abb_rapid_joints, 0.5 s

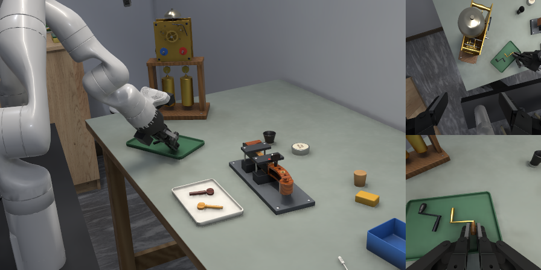R joints 78 48 42 133 24 -35 -54, 435 10 33, 54 35 -76, 49 -87 -5, 10. L joints -27 6 -22 86 -4 85 17, 427 338 370, 7 -10 -99, -22 -97 9, 85. Camera 92 -1270 612, 30 87 -39, 94 -34 -6
T_ROB_R: MoveAbsJ [77.8,47.8,41.7,133.4,24.1,-35.3,-54.3], vmax, fine, tool0;
T_ROB_R: g_MoveTo 10.0;
T_ROB_L: MoveAbsJ [-26.7,5.6,-22.4,86.2,-4.1,85.2,17.1], vmax, fine, tool0;
T_ROB_L: g_MoveTo 85.4;

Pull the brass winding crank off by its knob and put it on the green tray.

T_ROB_R: MoveAbsJ [77.9,47.1,41.8,133.7,24.3,-34.8,-54.2], vmax, fine, tool0;
T_ROB_R: g_MoveTo 28.1;
